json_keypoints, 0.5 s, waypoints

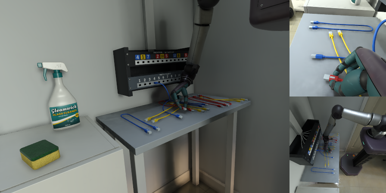R 483 27 811, -46 18 -87, 39 92 -2, 2, tips 16 34 124, 16 58 126, 6 44 64, -10 41 57, -22 41 52. Base. Camera -43 588 1031, 82 -53 -20, -56 -83 -8
{"arm": {"points": [537.8, 5.5, 915.5, 478.9, 16.5, 811.0, 487.4, 36.8, 810.7], "thumb": [16.2, 33.8, 124.4], "index": [16.3, 57.7, 126.3], "middle": [6.2, 43.9, 63.9], "ring": [-9.7, 41.3, 57.0], "little": [-21.6, 41.0, 51.7]}, "base": [0.0, 0.0, 0.000]}

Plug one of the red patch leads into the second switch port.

{"arm": {"points": [537.7, 4.0, 927.3, 479.2, 17.5, 822.9, 487.1, 35.8, 822.8], "thumb": [16.2, 46.8, 120.3], "index": [17.4, 44.7, 121.3], "middle": [6.2, 44.6, 63.6], "ring": [-9.7, 41.8, 56.1], "little": [-21.3, 41.1, 51.4]}, "base": [0.2, 0.7, 0.000]}
